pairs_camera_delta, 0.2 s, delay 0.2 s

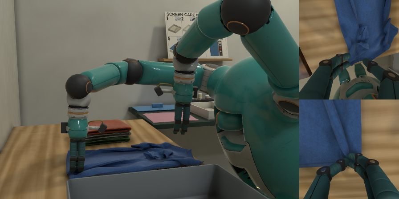R -211 196 957, -5 99 12, 25 13 -96, 0, tips 0 -6 144, 12 4 147, -12 2 147. L 89 88 996, -6 95 30, -4 -31 95, 30, tips 0 42 145, 12 -4 147, -12 -5 147. Base. Camera 357, 0 -99 -14

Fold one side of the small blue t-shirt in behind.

R: position x=+0 y=+0 z=+0 thumb thumb_x=+0 thumb_y=+30 thumb_z=-20 index index_x=+0 index_y=-24 index_z=-15 middle middle_x=+0 middle_y=-27 middle_z=-17 | L: position x=+0 y=+0 z=+0 grip=-8 thumb thumb_x=+0 thumb_y=-8 thumb_z=+1 index index_x=+0 index_y=-1 index_z=+0 middle middle_x=+0 middle_y=+1 middle_z=+0 | base forward=+0 left=+0 turn_left=+0.0
